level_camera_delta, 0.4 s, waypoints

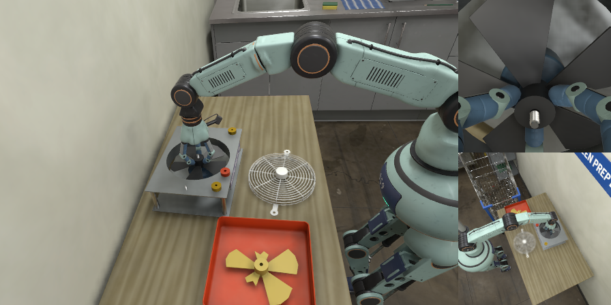R -146 667 748, 0 100 0, 7 0 -100, 30, tips 0 -23 146, 20 12 146, -20 12 146. Base. Camera 1563, -5 65 75, 100 7 0

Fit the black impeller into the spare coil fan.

R500502500500500500523t500489500i510505500m489507500 B500500500
